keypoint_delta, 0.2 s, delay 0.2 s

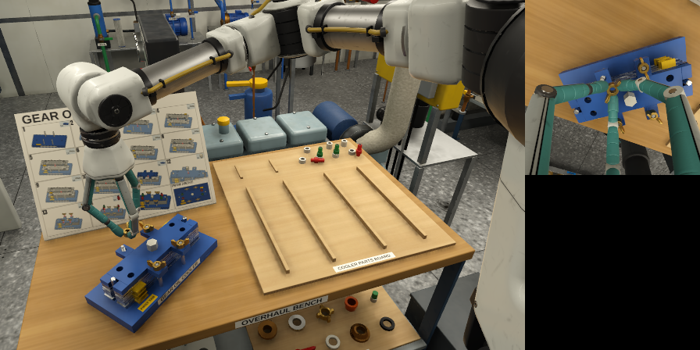R -266 510 551, 1 100 -1, 97 -1 23, 11, tips 0 -13 199, 11 6 200, -9 6 199. Base. Camera 1483, 0 56 83, 100 -1 0

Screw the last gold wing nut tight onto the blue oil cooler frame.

R486517488510501503486501501t501511496i486488493m509495497 B500500500
